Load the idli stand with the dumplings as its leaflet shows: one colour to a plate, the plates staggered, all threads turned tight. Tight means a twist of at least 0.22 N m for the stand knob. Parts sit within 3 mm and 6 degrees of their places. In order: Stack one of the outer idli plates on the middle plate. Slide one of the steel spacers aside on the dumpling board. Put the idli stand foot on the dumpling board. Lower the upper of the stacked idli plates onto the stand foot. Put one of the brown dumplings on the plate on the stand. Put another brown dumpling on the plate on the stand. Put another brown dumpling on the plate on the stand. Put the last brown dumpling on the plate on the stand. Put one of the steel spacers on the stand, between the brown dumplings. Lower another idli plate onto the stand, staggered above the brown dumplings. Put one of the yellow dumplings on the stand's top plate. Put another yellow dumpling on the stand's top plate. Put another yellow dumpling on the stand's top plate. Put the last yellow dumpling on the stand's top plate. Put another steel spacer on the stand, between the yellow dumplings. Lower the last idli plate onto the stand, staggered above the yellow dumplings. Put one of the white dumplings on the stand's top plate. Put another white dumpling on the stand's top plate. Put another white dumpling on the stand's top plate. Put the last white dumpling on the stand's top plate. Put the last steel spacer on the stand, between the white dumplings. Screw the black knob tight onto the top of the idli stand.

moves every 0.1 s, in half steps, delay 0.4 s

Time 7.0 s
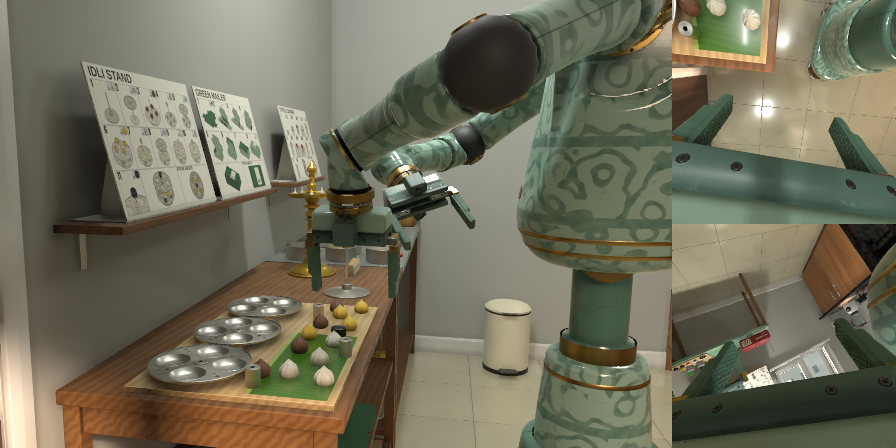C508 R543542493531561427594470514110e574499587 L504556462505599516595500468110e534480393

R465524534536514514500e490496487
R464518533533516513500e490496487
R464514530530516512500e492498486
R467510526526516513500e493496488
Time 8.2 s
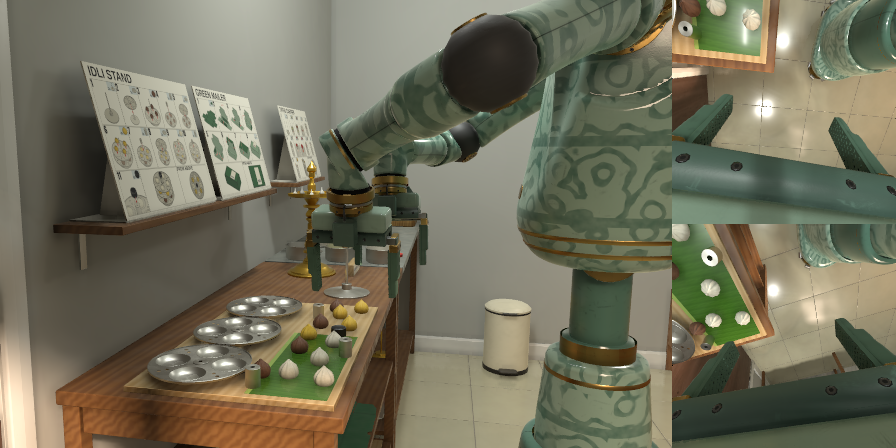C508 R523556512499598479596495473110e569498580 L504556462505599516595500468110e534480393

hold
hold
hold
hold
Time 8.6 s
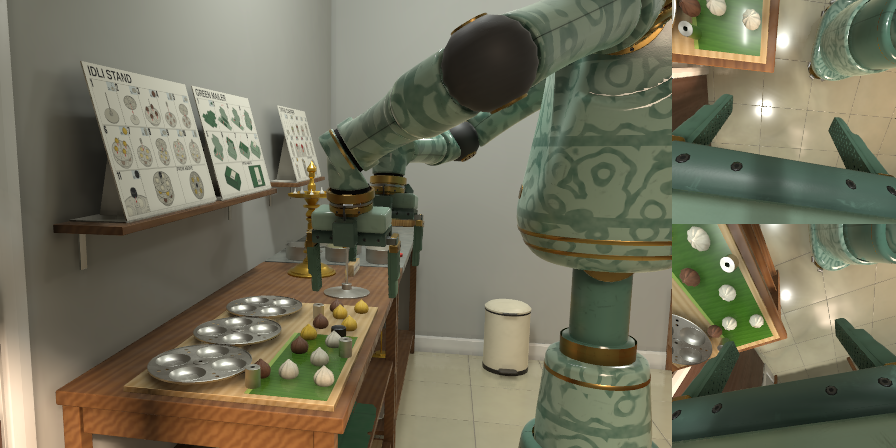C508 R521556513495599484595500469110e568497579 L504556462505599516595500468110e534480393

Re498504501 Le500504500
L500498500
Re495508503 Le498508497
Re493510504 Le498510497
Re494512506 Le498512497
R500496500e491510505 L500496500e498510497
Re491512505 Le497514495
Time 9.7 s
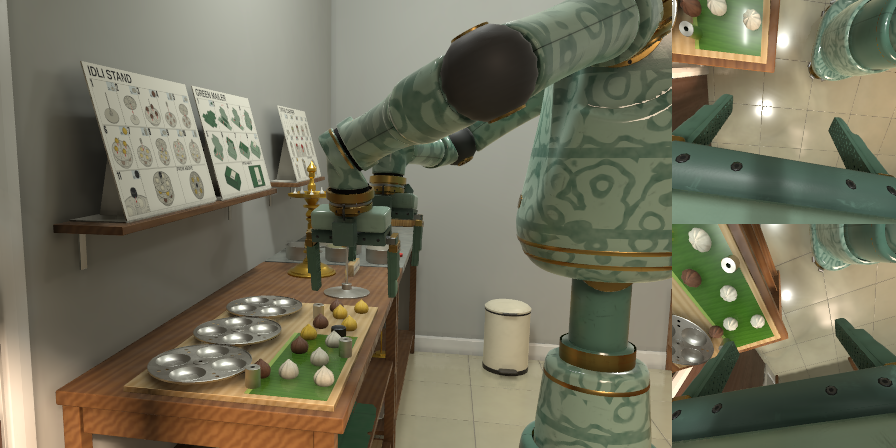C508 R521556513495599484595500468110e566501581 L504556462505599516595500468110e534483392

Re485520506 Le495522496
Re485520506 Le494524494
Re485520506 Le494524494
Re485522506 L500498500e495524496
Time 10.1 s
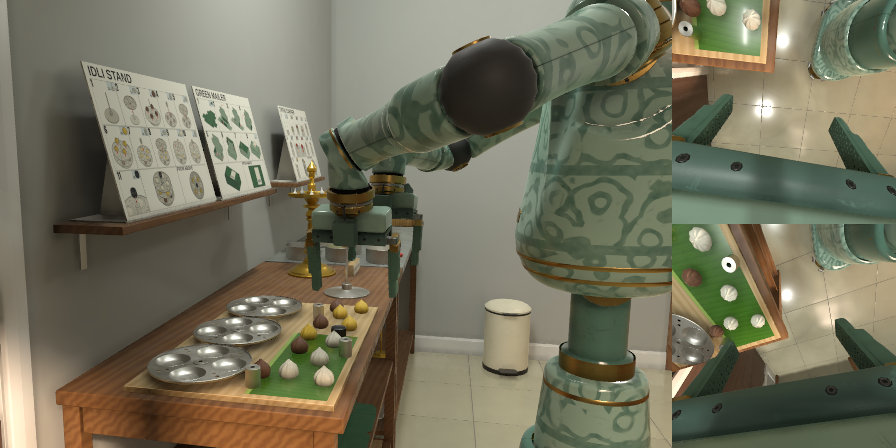C508 R521555513495599484595500469110e564504582 L504556462505599516595500469110e533487390

Re484520505 Le494524497
Re484520505 Le494524497
Re482520506 Le494526497
R502498499e482520506 Le494528497
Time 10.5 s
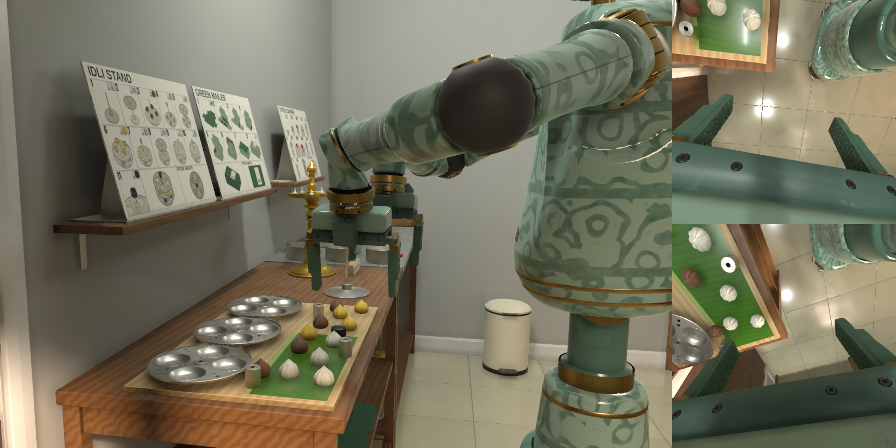C508 R521555513495599484595500469110e562508583 L504555462505599516595501469110e533491389

Re481520504 Le494526497
Re483520503 Le492526498
Re483520503 Le492526498
R502500499e483518503 Le493526500
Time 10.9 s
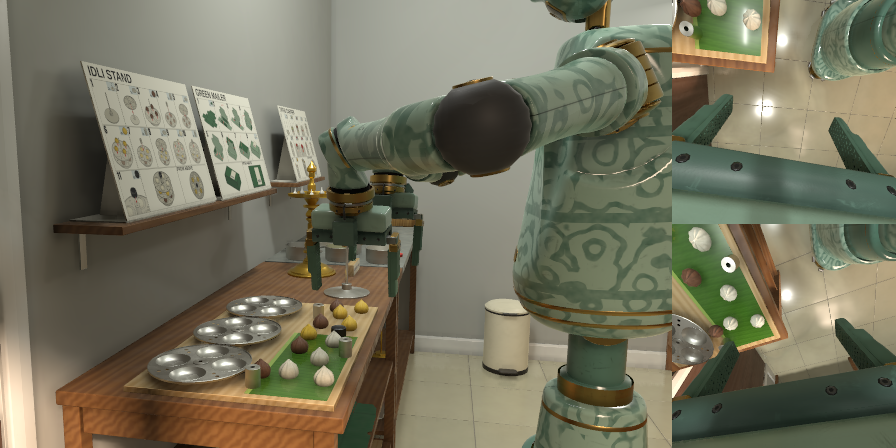C508 R521555513495599484595500469110e558513585 L504555462505599516595501469110e531498388

Re483518503 Le493526500
Re482518501 Le493526500
Re482518501 Le491526501
Re482518501 Le491526501
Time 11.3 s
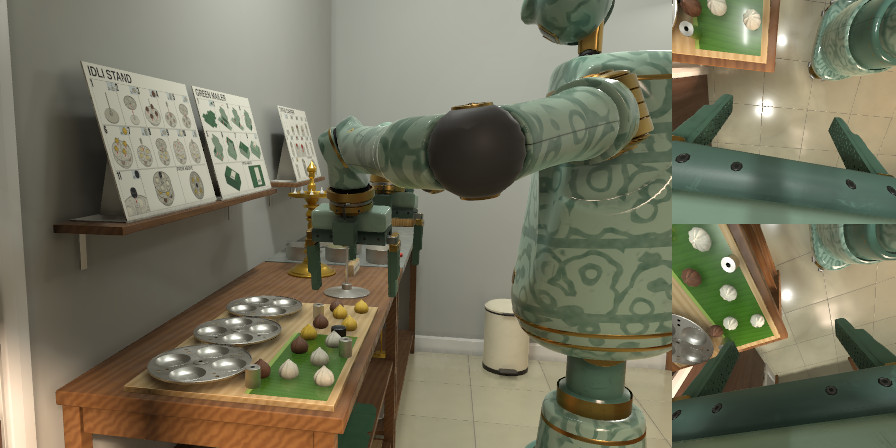C508 R521555513495599484595500469110e554517586 L504555462505599516595500469110e530503387

Re482518501 Le491526501
R502500499e482518501 Le489526502
Re481516499 Le489526502
Re481516499 Le489526502
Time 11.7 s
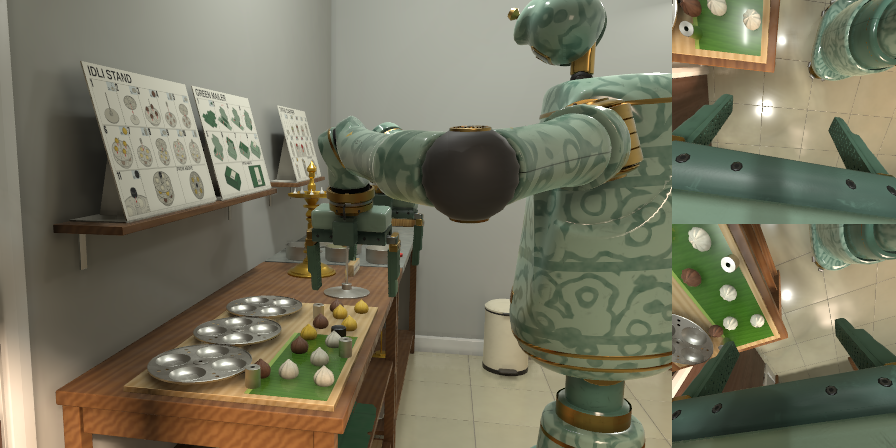C508 R521555513495599484595500469110e551521586 L504555463505599516595500469110e528508387

Re481516499 L500500500e489526502
R503500501e481518499 Le488526503
Re481516499 Le488524503
R502500499e486512499 L502500499e490520503
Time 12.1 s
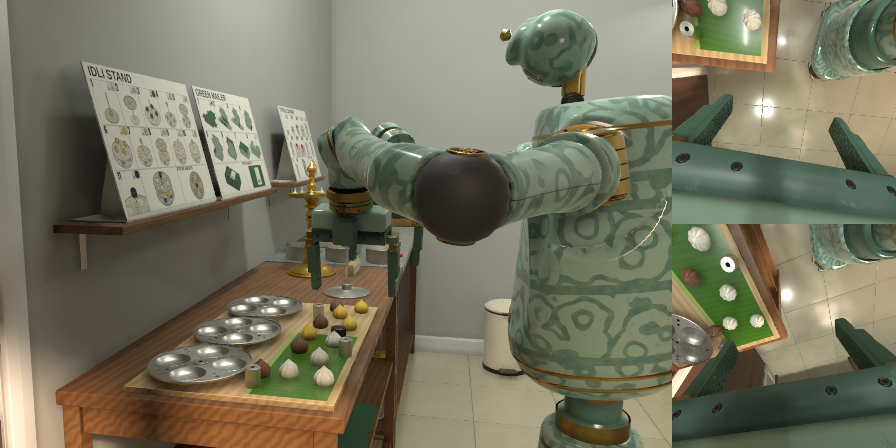C508 R521555513495599484595500469110e547525586 L504555463505598517595501469110e526514387

Re487510498 Le492516502
R502500499e490510499 Le492514502
Re492510498 Le493514504
Re493506500 L500502500e493510504
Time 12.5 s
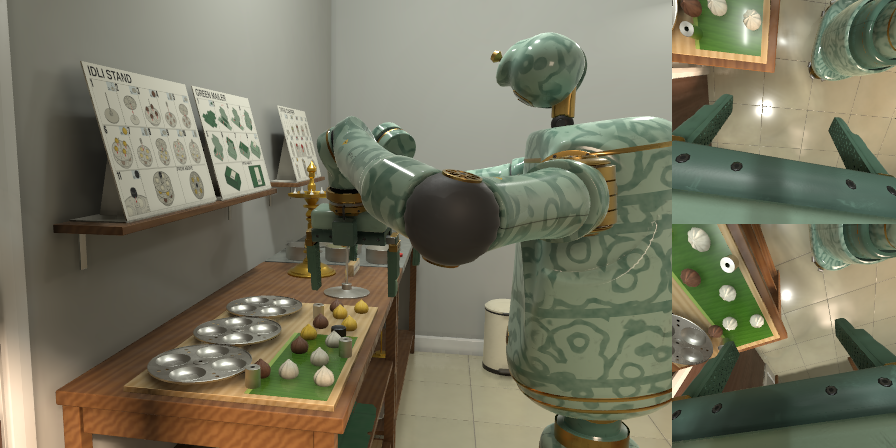C508 R521555514495599484595500469110e543528586 L504555463505598517595500469110e524519387

Le495510503
hold
R500502500 L500500500
hold
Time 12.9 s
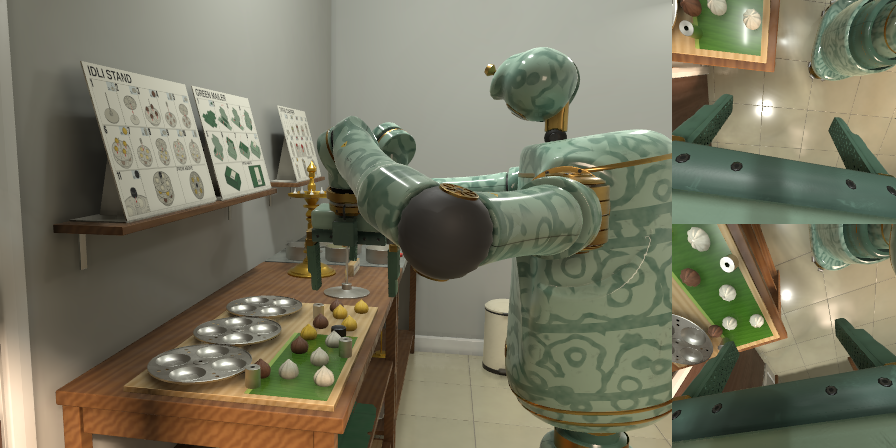C508 R521555513495599484595500469110e541530586 L504555462505598517595500469110e523521388

hold
R500500500
E510494
E534480
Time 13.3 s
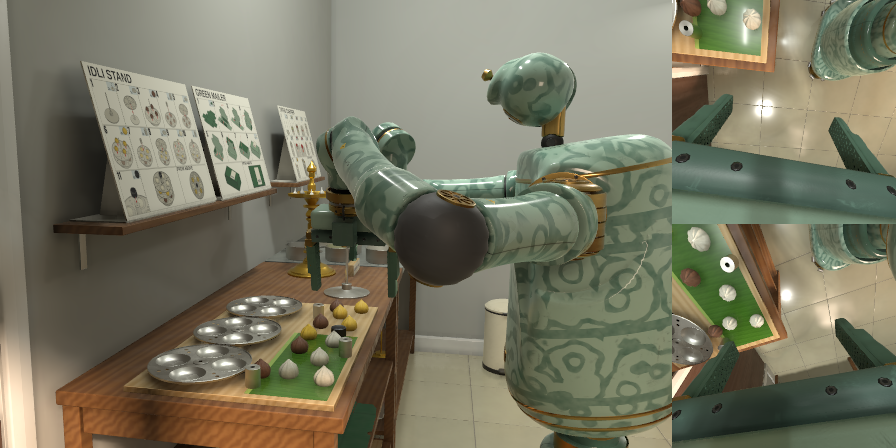C508 R521556513495599484595500469110e541530586 L504556462505598517595500469110e523522388

E561465
E577455
E571459
E547473
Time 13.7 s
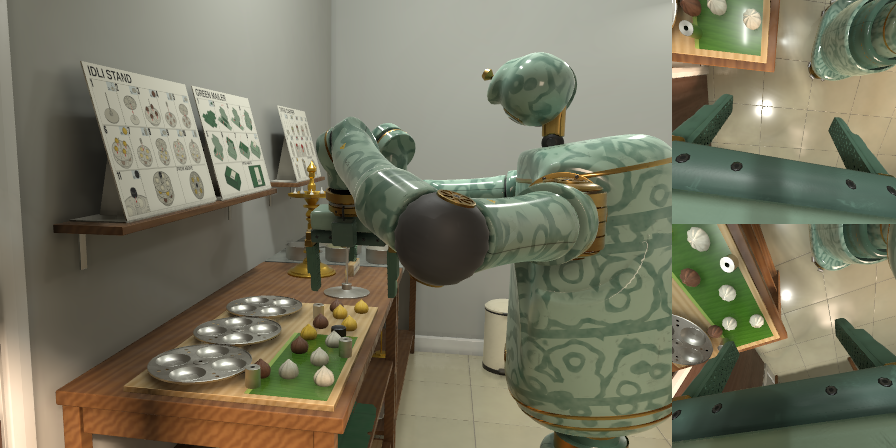C508 R521556513495599484595500469110e541530586 L504556462505598517595500469110e523522388

hold
hold
hold
hold
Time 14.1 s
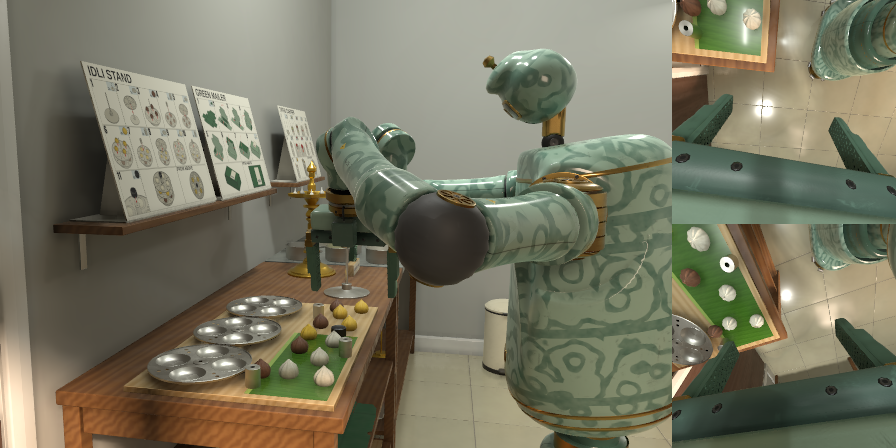C508 R521556513495599484595500469110e541530586 L504556462505598517595500469110e523522388

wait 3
B502499501
B505497502
B508495502
R500500502 B511493503
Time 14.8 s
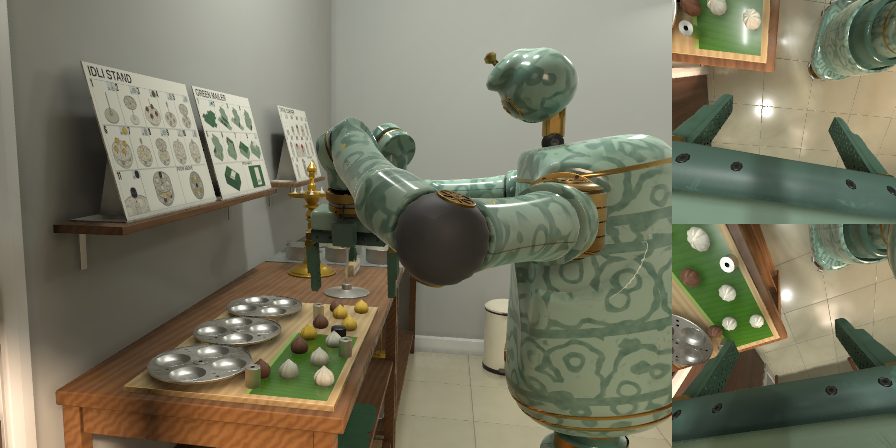C508 R521556513495599484595500469110e541530586 L504556462505598517595500469110e523523388

B514491504
B517490505
B519489506
B521487507
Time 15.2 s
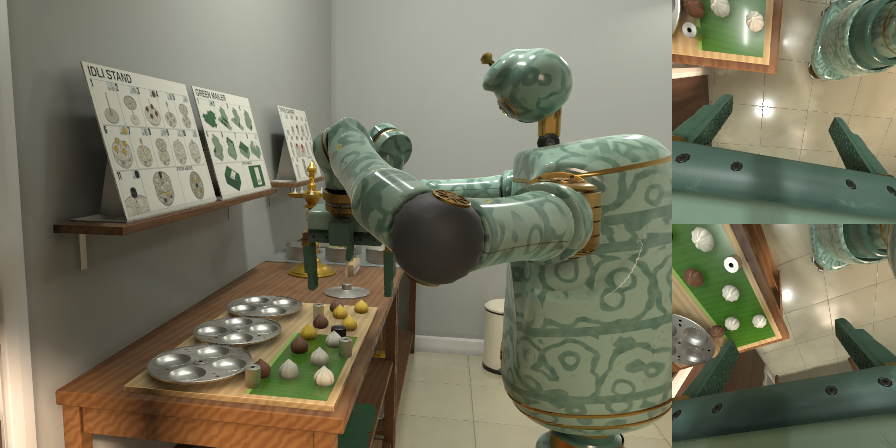C508 R519556516495599484595500469110e538530588 L502556464505598517595500469110e521523390

B523486507
B524485507
B526484508
B527483508
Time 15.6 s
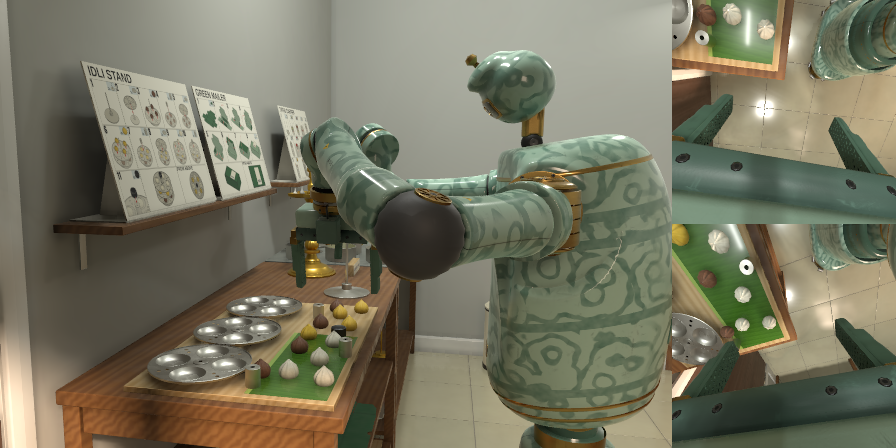C508 R512556521495599484596500471110e530530594 L497556469505598517596500471110e517523395

B527484508
B527484508
B527484509
B526484508
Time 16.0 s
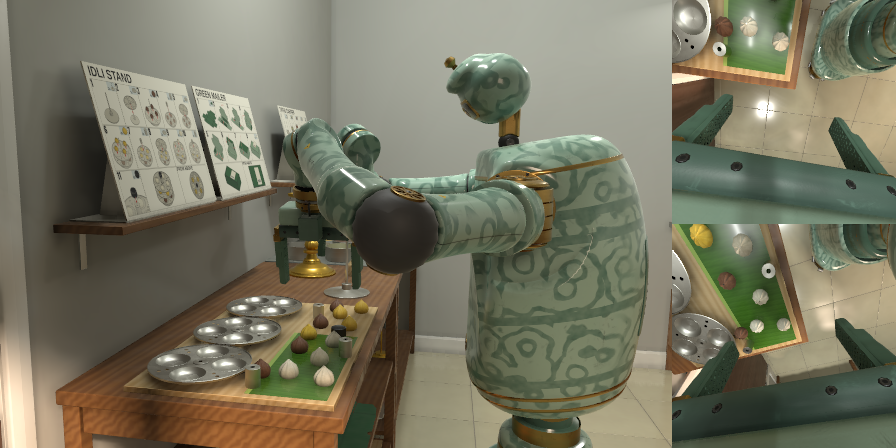C508 R504556528496599484596500473110e520530602 L489556476504598517596500473110e511523403

B525484508
B523485507
B522487507
B520488506
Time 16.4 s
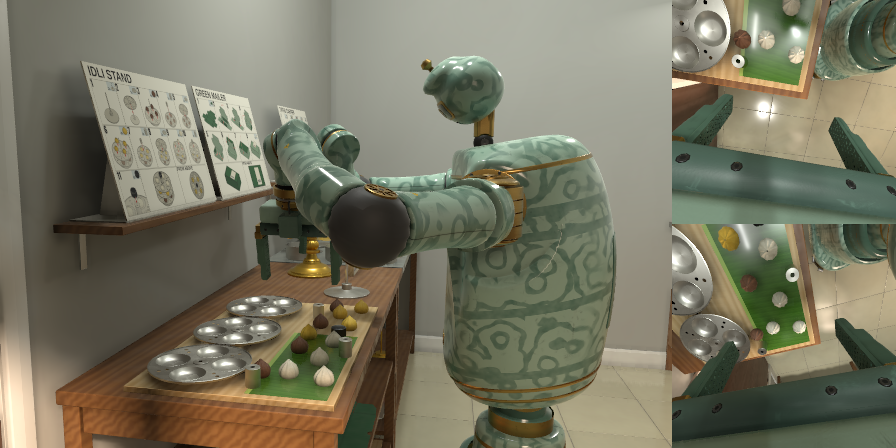C508 R494556535496599484597500475110e509530609 L481556483504598517597500475110e505523410

B517489505
B515491504
B512493504
B509495503
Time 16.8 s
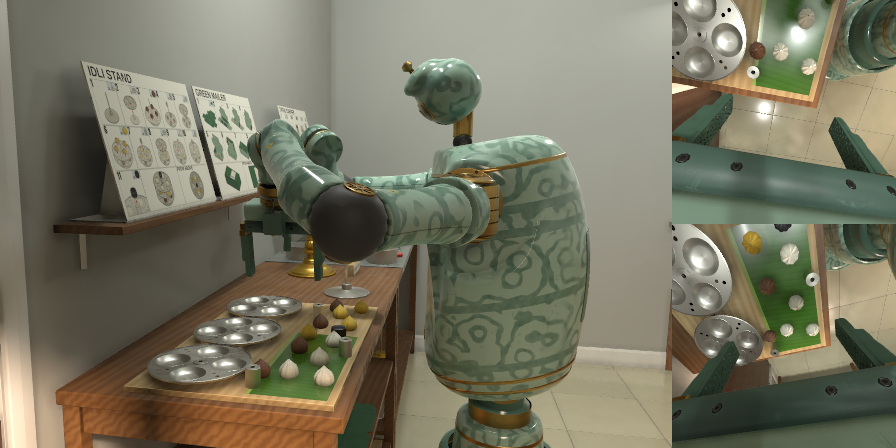C508 R487556541496599483597500477110e501530614 L475556488504598517597500477110e501523415

B506496502
hold
hold
hold
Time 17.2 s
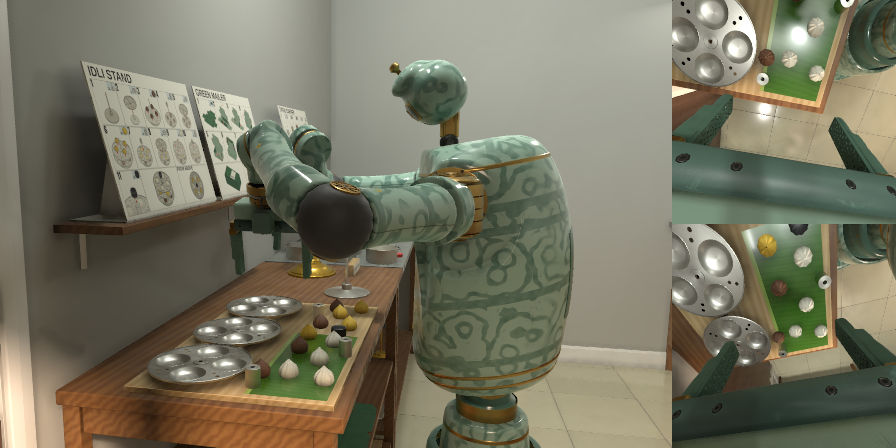C508 R482556545497599483598500478110e494530619 L470556492504598517598500478110e496523420

hold
hold
hold
hold
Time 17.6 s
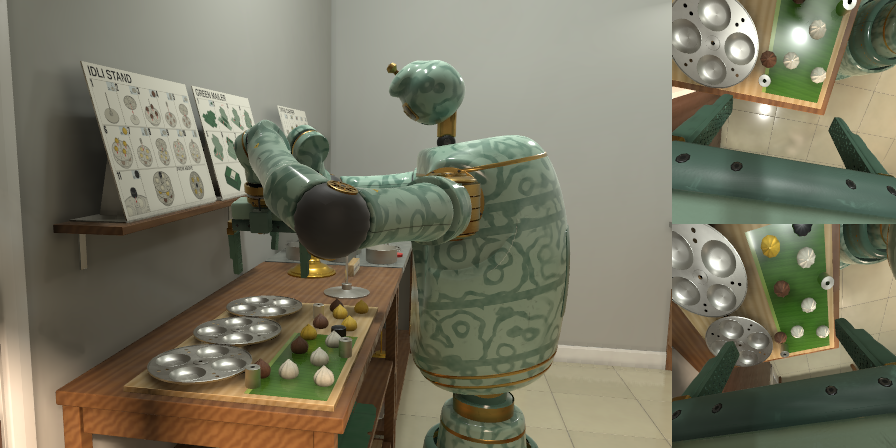C508 R481556545497599483598500479110e493530619 L470556493503598517598500479110e496523420

R480518497500500502500 L480518499500500502500
R456540495500500504500 L456540501500500504500
R433560492502500506500 L434558502502500506500
R423570489503500508500 L422568501503500508500
R419574487503500510500 L418572499503500510500
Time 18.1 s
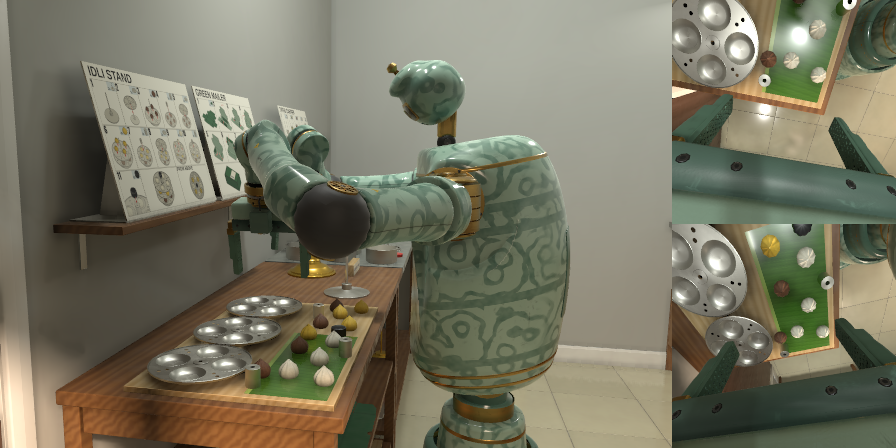C508 R481556545497599483598500479110e493530619 L470556493504598517598500479110e496523420

R417574489501500510500e499520478 L418574499501500510500
R417574489501500510500 L418574501501498510500
R419576489501500510500e498520468 L418576503503498510500
R427582491501500510500e500524468 L426582501503500510500
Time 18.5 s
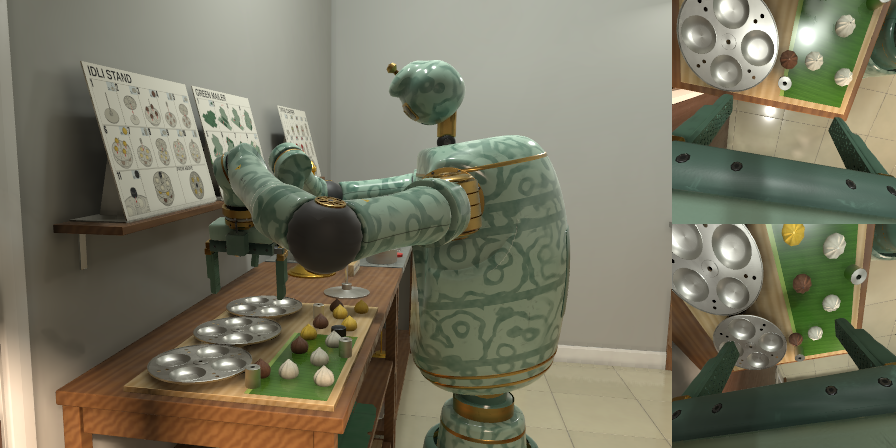C508 R467569543493599485598504479110e493537616 L455569493500598518598504478110e492530423

R439586492501500510500 L440586500501500510500
R462580494501500510500 L464580500501498508500
R484568499e505526490 L484566501501498508500
R496538500e502508500 L496538500
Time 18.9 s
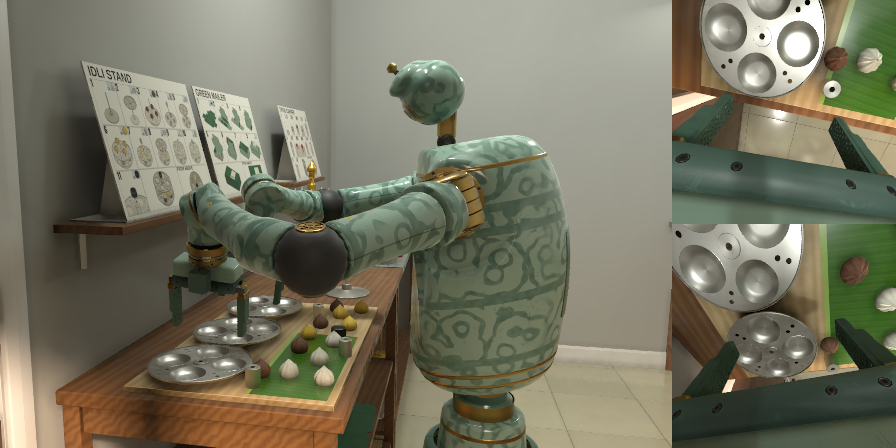C508 R450586540487598486597510479110e493541609 L438585493494598519597510479110e488539429

R500512500 L500514500
R502500500500500502500
hold
R498500500500500500500 L498500500500500498500
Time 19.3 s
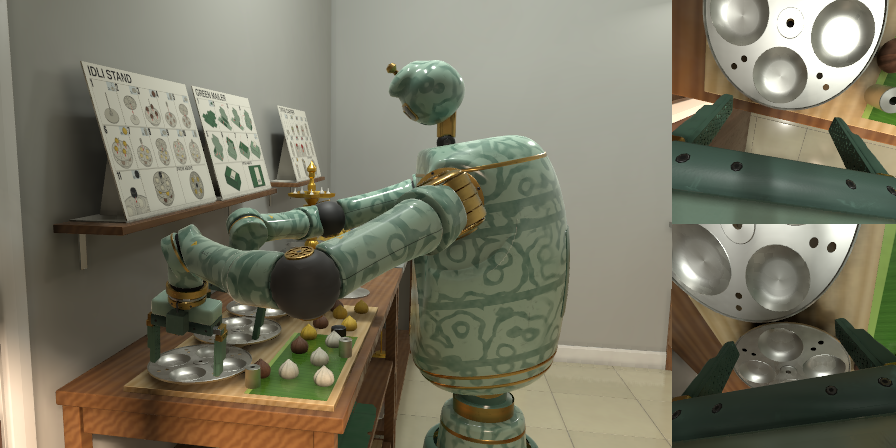C508 R443602540483598487597514479110e494546606 L431600493490598519597514479110e488546431

R488506503498500494500 L488504501500500494500
R480512503497500490500 L478510501499500490500
R480516503497502488500 L480516501497500488500
R488518503497500488500 L488518501497500486500
